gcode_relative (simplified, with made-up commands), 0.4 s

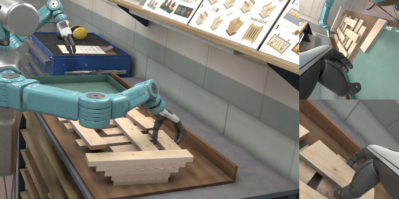R 637 -306 50, 0 0 -100, 100 -7 0, 69, tips 15 5 124, 22 89 125, 4 89 125. L 478 444 214, 34 0 -94, 0 100 0, 40, tips 15 -19 124, 21 -74 125, 4 -75 125. Base. Camera -123 -1660 696, 42 85 -31, 90 -42 10

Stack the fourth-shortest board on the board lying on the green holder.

T1 G91 G1 X0.6 Y0.0 Z-2.0 A0.0 B0.0 C0.0 S59.0
T1 M100 (thumb) -0.2 6.0 -0.1
T1 M100 (index) -0.9 -5.4 0.1
T1 M100 (middle) 0.0 -5.5 0.1
T2 G91 G1 X0.0 Y0.0 Z0.0 A0.0 B0.0 C0.0 S40.4
